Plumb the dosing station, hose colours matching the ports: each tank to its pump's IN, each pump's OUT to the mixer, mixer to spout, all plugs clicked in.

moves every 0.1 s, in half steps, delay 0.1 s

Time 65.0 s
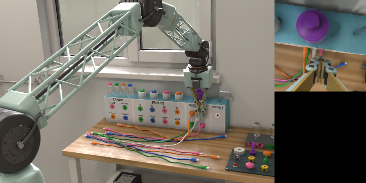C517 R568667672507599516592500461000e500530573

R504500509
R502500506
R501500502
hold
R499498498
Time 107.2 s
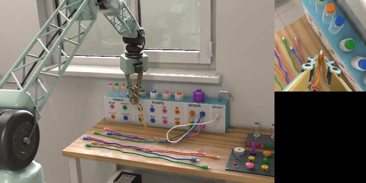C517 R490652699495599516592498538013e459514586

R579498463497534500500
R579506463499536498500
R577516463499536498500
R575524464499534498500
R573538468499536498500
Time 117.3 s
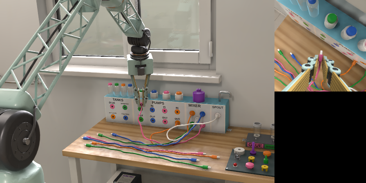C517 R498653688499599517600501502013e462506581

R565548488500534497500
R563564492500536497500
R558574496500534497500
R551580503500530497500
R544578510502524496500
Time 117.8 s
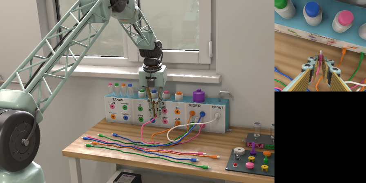C517 R515669686504599516595501469013e471517584

R529560516502514496500
R515540518502506496500
R505518511
R501506504502500499500
hold
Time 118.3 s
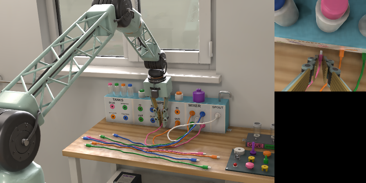C517 R521681690507599515592500460013e474531588

hold
hold
hold
hold
R503500508
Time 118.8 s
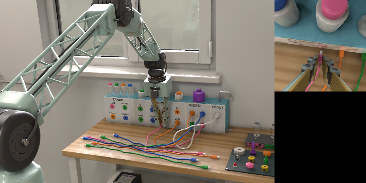C517 R521681690507599516592500460013e474530588

R508500514502500499500
R508502519
R509500520
R509500520
R510500525
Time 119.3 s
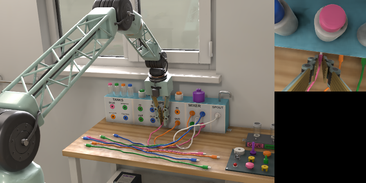C517 R523681693507599516592500460013e475534589

R510500525
R512498528506500498500
R511498522
hold
R509496523
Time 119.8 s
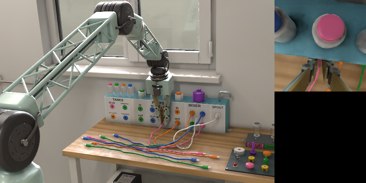C517 R524681695506599514592500460013e476538591

hold
R504500509
R499502496505500497500
R497502492
hold
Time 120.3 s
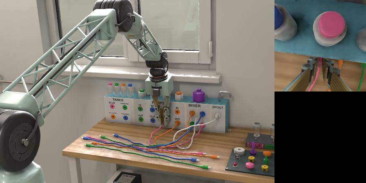C517 R524681695508598517592500460013e475535590

hold
R498500497500500503510
hold
R498498494
R498496497
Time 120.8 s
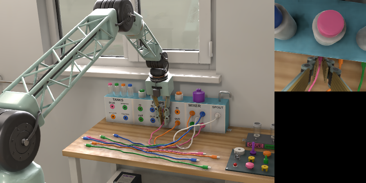C517 R524681694507598517592501460021e475535590

R500496500
R499494498
R494476492
R488452484499496498500
R474430474499486498500
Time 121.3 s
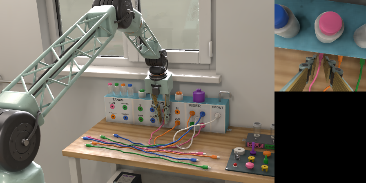C517 R523677693507598517592500460023e475532589

R461420469498478501500
R454424469498470501500
R452440473497466502537
R449456477497464502500
R449466480497464502500
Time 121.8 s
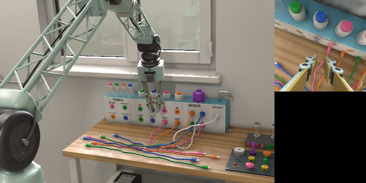C517 R511658685504598519599499485026e469511581

R449478480497464502500
R448486478497464502500
R448492478497464502500
R449494480497464502500
R449504480497464502500
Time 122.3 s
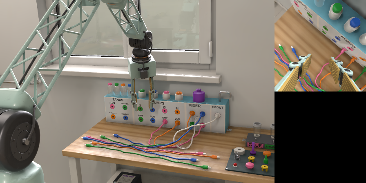C517 R497653680498598518598499519060e463501577

R449510480497466502500
R449514480498466501500
R449520480498464501500
R450528481500464503500
R450536484500466503500
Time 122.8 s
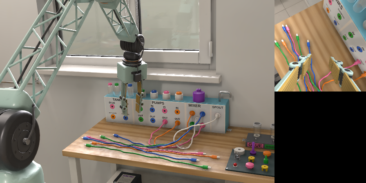C517 R483657674492598516586499551060e458497576

R450544489498468501500
R450552491498470501500
R464548498498480501500
R480536502498490501500
R489520505
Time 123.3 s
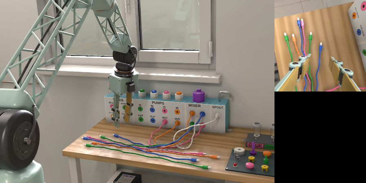C517 R471669672488599512570500571060e454502581

hold
hold
hold
R496516505501500502462
R490532510
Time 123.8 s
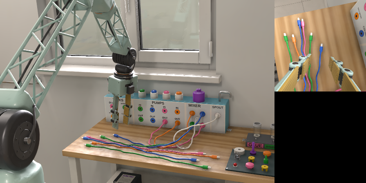C517 R470671673488599512570500572060e454505583

R486550515500500500500
R483552517
R483550517
R485542513
R490530507
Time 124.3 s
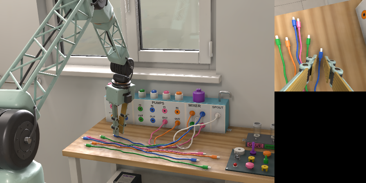C517 R466684677487599511570501572022e453514589

R495520506
R498510504
R498504501
hold
hold
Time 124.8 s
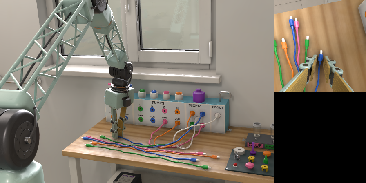C517 R465688678488599512570500572022e452518591

R500500500500500500490
R500500500500500500490
R500500500500500500478
hold
hold
hold
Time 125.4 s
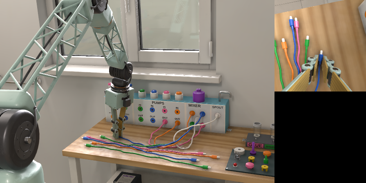C517 R465688678488599512570500572013e452518591

R500484500
R503458500500502500500
R510426503500506500500
R519406506498514501500
R530400508497522500500
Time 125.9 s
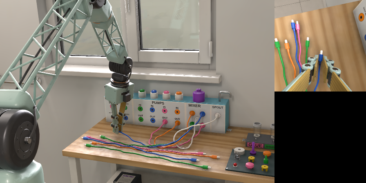C517 R466679678488598513571499570013e452512588

R539404510497530500500
R544418513498536501500
R543436516500538500500
R542456514500536500500
R539468514499536498500
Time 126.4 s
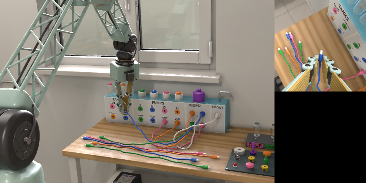C517 R476655681492598515589501546013e453500579

R539480514499538498500
R536492513500538497500
R536504513502538499500
R536516513502538499500
R539530514502538499500
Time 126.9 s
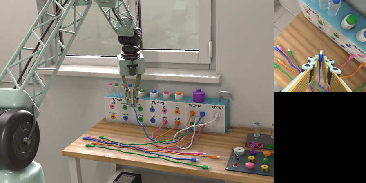C517 R486650685497599516599501512013e456500579

R540542516500538497500
R542556517500538497500
R544572520500536497500
R545584525503534498500
R542586529503528498500
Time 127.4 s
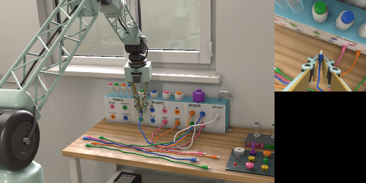C517 R498663689503599515597500476013e461513585

R534574530503520498500
R524556527503510498500
R513532518
R505510507503500498500
hold
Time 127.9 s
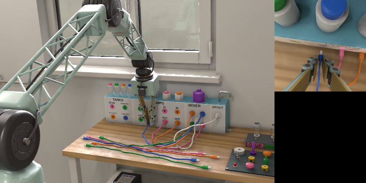C517 R506681696506599515592500460013e465531592

hold
hold
R503500508
R506500515502502499500
R508502519
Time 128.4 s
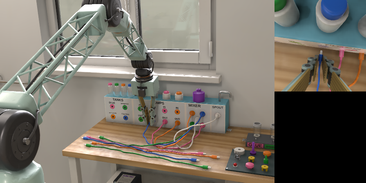C517 R506681697507599516592500461013e465531592

R509502520
R509500520
R510500525
R510498525503500498500
R512498528
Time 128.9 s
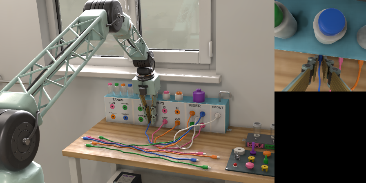C517 R508681701506599515591500460013e466537594

R510498525
hold
R509496523509500496500
R509496520
R504498509508500497500
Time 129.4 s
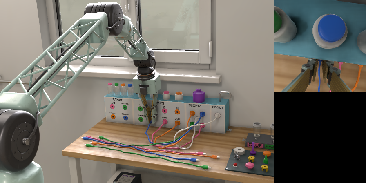C517 R508681702506599514592500460013e466539595

R498500497506500498500
R497500492
hold
hold
R498498497496500501510
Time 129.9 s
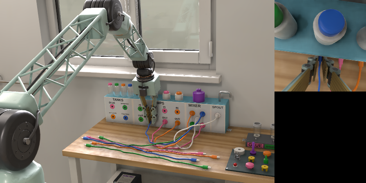C517 R508681702508598518592500460013e466534594

hold
R498496497500500500500
hold
hold
R499494498
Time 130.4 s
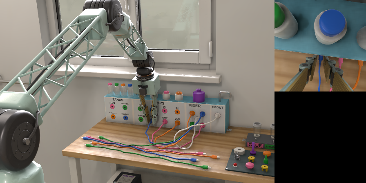C517 R508680701507598516592500460023e465535594

R495472489500498500500
R486446480500494500500
R472426471500484500500
R460420464498474501500
R455428463498468501500
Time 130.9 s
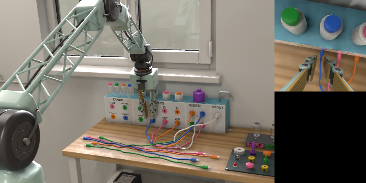C517 R504670697507598518594500466023e463523589

R451444466497464502537
R448460468496462501500
R446468469496462501500
R445478470495462503500
R445486470495462503500
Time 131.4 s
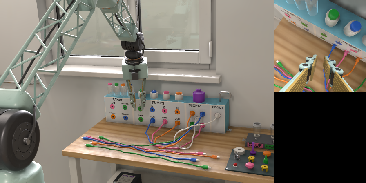C517 R491655688502598519600498498023e457504581

R445492470497462502500
R444496469497462502500
R445502468497462502500
R445508470497462502500
R445516470497462502500
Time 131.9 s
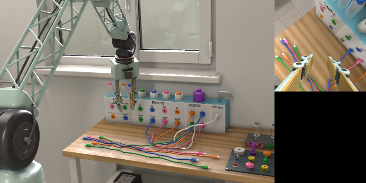C517 R476653679495598517594499534055e452496577

R449522473498462501500
R449528473500464503500
R448532475500464503500
R447544481497464502500
R451552486497468502500
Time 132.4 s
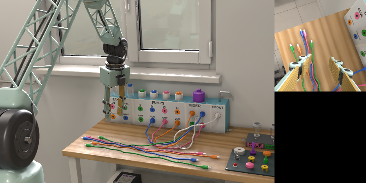C517 R461660672489598514576499565060e447495578

R464550494498478501500
R477536499500490500500
R488518504501496502500
hold
hold
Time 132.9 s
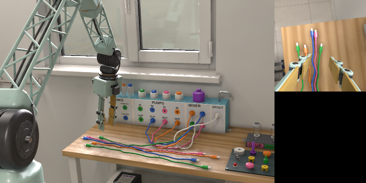C517 R452671670487599511563500578060e444501583

hold
R482510513500502500460
R464520528500502500460
R446534541499502498460
R442542546500502500460
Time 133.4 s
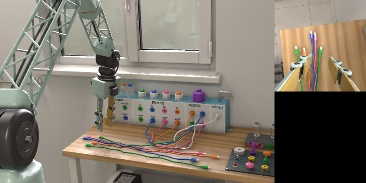C517 R449673673486598511563500577048e442503585

R448552541500502500500
R463554531
R478544518
R490532507504502499515
R497514502
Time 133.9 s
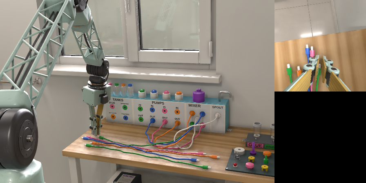C517 R437686683487599509564501577007e434517594

R500504500503500500500
R502500499
hold
hold
R503500498
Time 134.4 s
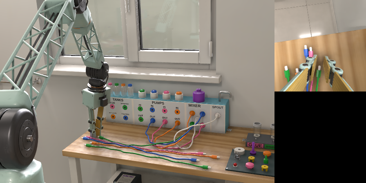C517 R436688683487599511565500576022e434517595

R515500487
R528500478
R535500470
R535500470
R529500475
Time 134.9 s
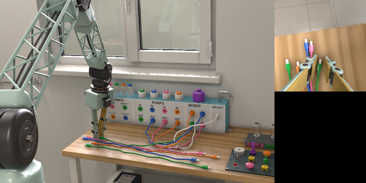C517 R442688679487599511565499576022e438515593

R520500483
hold
R503500498
hold
hold
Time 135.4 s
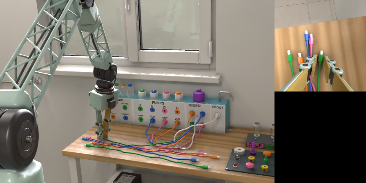C517 R446688675487599511565500576022e441513591

R500500500500500500478
hold
hold
hold
hold
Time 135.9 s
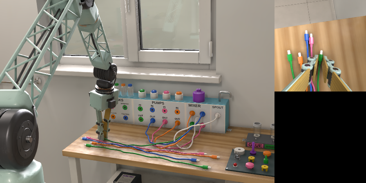C517 R446688675487599511565500576014e441514591

hold
R500496500
R501474502500502500500
R504446502500504500500
R512420506498508501500
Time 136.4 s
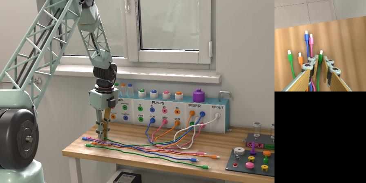C517 R446686675487599512565499576013e441512590

R520406511498516501500
R530406515498524501500
R538412519498530501500
R541430523498534501500
R542444522499536498500
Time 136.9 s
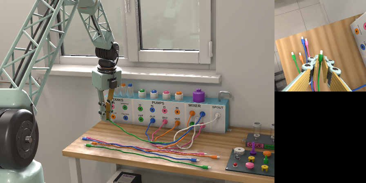C517 R453661678489598514578500563013e442498582

R542458522500536497500
R541470523502536499500
R538482522502536499500
R538490522502536499500
R539500524502536499500
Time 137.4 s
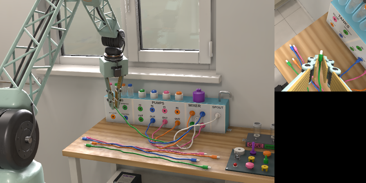C517 R464650684494599516595501532013e445496579

R541508523500536497500
R541518523500536497500
R539526524502534499500
R539540524502534499500
R540550526503536498500
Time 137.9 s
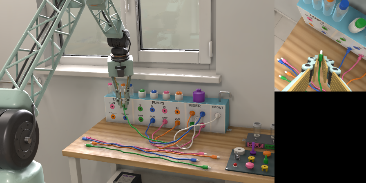C517 R475654690500599516600501498013e449503583

R541564527503536498500
R542576529503534498500
R539580534503528498500
R534576535503522498500
R524558530503514498500
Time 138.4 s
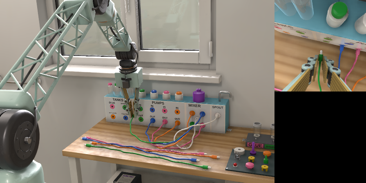C517 R486671698505599515594501467013e454521592

R516540523503506498500
R506518513
hold
R499500498
hold
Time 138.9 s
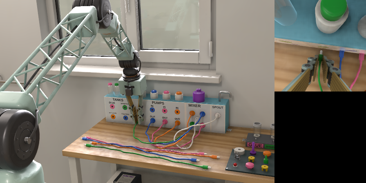C517 R490681703507598516592500460013e456532596

hold
R503500508498502501500
R506500515
R507502517
R508500519502500499500
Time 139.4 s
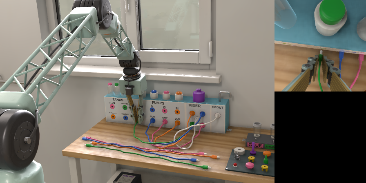C517 R491681705506599515591500460013e456534597

R509498520
R511500526
R511498526
R512496531
R512496531508500497500
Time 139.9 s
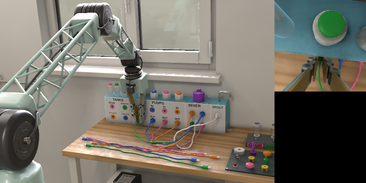C517 R492681707506599513591500460013e457539598

R511496526
hold
R511496522509500496500
R504498509508500497500
R498502497
